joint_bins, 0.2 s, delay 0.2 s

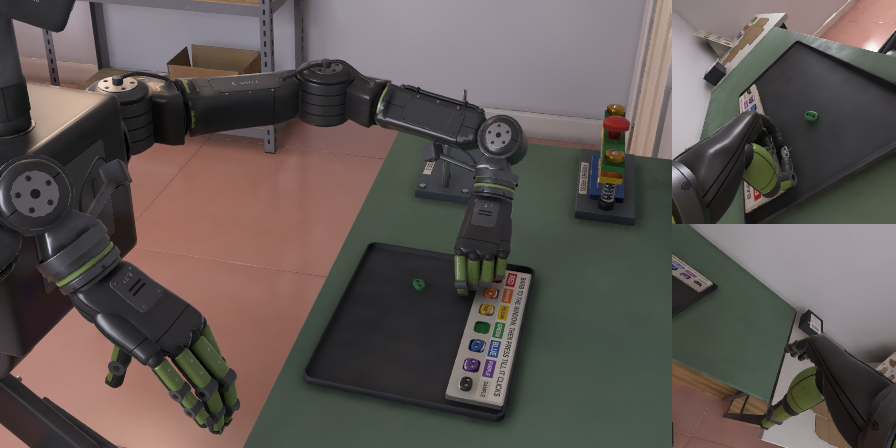R joints 114 72 -75 128 -92 94 -125, 384 -273 211, 0 0 -100, 100 0 0, 96, tips 15 -12 123, 21 106 124, 4 106 125, -13 107 122, -28 104 102. L joints 87 44 -91 55 129 -80 -84, 559 283 1, 1 -2 -100, 0 100 -2, 10, tips 18 -29 106, 18 -65 108, 6 -43 74, -10 -40 66, -21 -39 60. Torso joints 247. Base. Camera 745 -843 789, -28 81 -52, 94 33 0

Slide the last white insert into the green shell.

128 128 128 128 128 128 128 255 128 128 128 128 128 128 128 128 128 128 128 128 128 128 128 128 128 128 128 128 128 128 8 128 128 128 128 128 128 128 128 128 128 128 128 128 128 128 128 128 128 128
